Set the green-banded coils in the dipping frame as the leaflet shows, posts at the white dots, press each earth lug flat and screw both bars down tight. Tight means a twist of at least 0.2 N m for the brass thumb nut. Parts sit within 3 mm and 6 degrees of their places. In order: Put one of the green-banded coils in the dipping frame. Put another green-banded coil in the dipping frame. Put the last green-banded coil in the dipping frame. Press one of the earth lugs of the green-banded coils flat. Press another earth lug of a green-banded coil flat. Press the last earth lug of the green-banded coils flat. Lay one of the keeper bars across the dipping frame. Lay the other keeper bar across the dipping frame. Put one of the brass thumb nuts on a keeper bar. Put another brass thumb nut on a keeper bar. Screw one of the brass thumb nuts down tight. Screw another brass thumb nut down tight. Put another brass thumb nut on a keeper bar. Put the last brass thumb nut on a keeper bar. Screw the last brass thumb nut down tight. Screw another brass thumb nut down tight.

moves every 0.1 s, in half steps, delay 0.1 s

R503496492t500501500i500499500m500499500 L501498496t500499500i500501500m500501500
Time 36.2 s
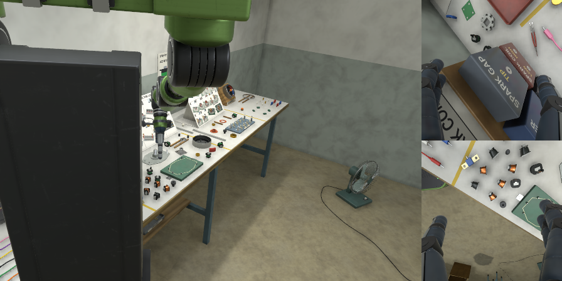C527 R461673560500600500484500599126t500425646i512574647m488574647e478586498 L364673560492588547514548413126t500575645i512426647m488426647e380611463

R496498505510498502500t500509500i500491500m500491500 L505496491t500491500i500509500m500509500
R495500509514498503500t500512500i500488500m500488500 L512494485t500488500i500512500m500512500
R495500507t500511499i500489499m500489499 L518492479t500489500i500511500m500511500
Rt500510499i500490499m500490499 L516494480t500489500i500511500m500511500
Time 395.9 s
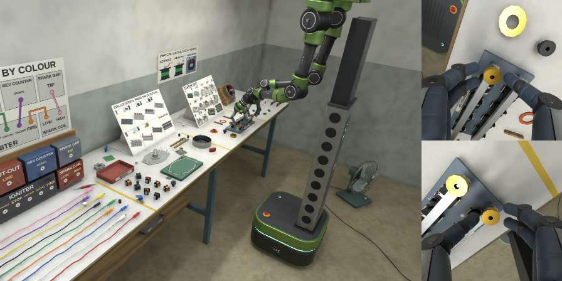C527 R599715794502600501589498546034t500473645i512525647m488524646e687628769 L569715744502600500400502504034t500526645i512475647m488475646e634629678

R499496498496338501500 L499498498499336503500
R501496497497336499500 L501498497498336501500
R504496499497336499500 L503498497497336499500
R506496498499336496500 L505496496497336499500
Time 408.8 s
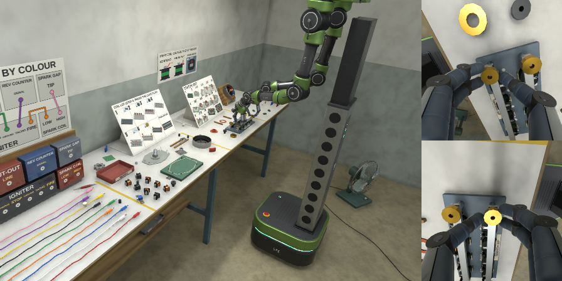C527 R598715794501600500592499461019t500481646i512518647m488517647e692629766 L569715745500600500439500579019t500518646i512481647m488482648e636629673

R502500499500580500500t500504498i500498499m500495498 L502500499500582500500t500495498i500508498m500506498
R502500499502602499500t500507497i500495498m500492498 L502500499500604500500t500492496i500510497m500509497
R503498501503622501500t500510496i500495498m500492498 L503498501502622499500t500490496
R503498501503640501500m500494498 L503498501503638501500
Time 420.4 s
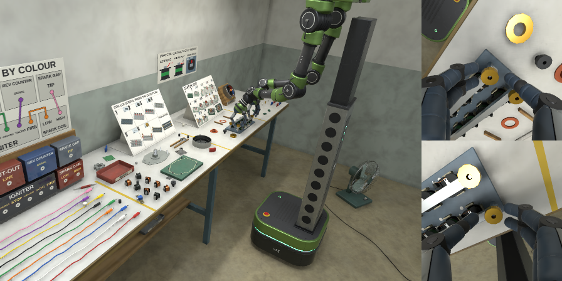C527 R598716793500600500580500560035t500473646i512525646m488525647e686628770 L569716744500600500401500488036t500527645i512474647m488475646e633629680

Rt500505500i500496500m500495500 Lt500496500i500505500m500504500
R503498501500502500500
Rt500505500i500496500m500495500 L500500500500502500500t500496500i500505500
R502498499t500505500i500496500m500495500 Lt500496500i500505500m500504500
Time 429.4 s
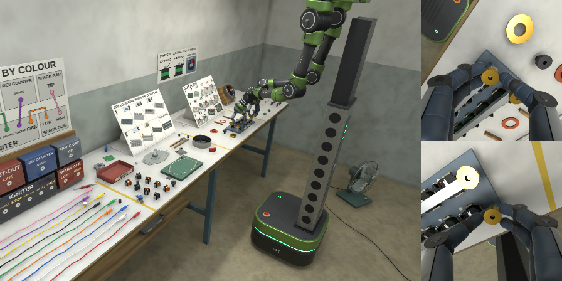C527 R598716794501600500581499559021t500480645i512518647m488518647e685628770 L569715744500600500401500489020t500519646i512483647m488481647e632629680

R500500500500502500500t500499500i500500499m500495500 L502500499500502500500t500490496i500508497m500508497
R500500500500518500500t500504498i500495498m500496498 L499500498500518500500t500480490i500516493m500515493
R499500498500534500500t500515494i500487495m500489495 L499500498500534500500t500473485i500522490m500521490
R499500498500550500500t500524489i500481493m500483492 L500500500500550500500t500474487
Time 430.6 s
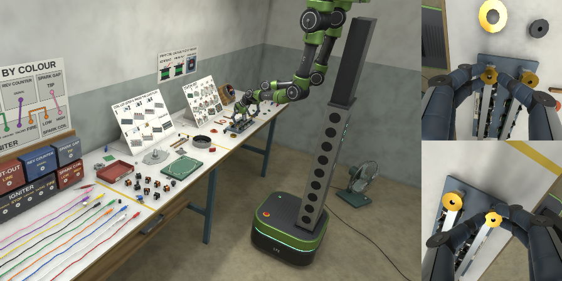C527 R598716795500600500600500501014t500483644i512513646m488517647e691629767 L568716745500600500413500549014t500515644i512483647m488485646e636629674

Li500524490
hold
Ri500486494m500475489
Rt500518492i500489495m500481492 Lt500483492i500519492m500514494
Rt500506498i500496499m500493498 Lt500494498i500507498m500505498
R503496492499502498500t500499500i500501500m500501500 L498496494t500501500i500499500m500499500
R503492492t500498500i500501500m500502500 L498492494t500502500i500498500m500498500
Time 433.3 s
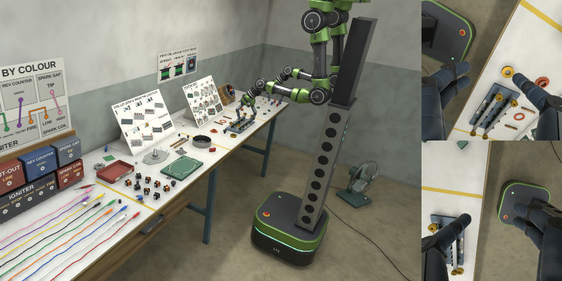C527 R638688809500600500596500472059t500462646i512537647m488537647e718625746 L573688708500600500401500515060t500539645i512462647m488462646e661625655

hold
hold
hold
hold
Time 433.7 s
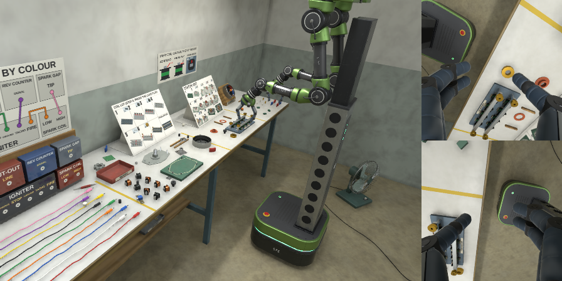C527 R638688809500600500596500472059t500462646i512537647m488537647e718625746 L574688708500600500401500515060t500539645i512462647m488462646e661625655

hold
hold
hold
hold
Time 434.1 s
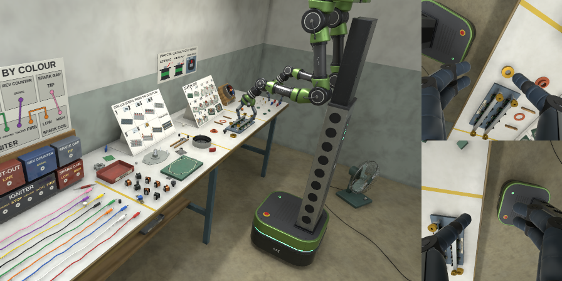C527 R638688809500600500596500472059t500462646i512537647m488537647e718625746 L574688708500600500401500515060t500539645i512462647m488462646e661625655

done
